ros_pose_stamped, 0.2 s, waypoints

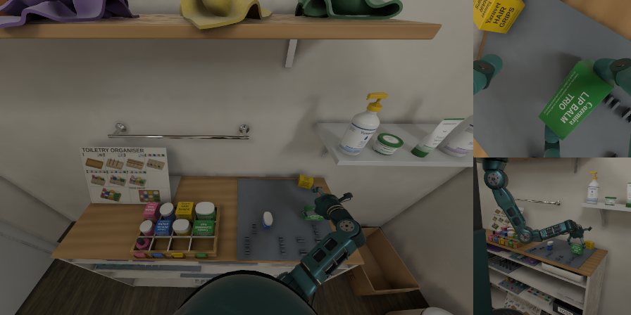R 535 -290 98, 53 5 -85, -84 -8 -53, 99, tips 0 -64 153, 48 28 153, -47 27 153. Base. Head 8 44. Camera 111 11 765, 71 10 -69, 14 -99 0
pose: {position: {x: 0.5350, y: -0.2897, z: 0.0980}, orientation: {x: -0.710, y: 0.648, z: -0.186, w: 0.204}}
gripper: {position: 0.0994}
thumb: {thumb_x: 0.0000, thumb_y: -0.0638, thumb_z: 0.1528}
index: {index_x: 0.0479, index_y: 0.0276, index_z: 0.1528}
middle: {middle_x: -0.0475, middle_y: 0.0274, middle_z: 0.1527}
base: {forward: 0.0000, left: 0.0000, turn_left: 0.000}
head: {pan: 0.139, tilt: 0.767}

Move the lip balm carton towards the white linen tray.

pose: {position: {x: 0.5345, y: -0.2893, z: 0.0961}, orientation: {x: -0.710, y: 0.648, z: -0.185, w: 0.203}}
gripper: {position: 0.0846}
thumb: {thumb_x: 0.0000, thumb_y: -0.0637, thumb_z: 0.1528}
index: {index_x: 0.0326, index_y: 0.0191, index_z: 0.1517}
middle: {middle_x: -0.0324, middle_y: 0.0189, middle_z: 0.1516}
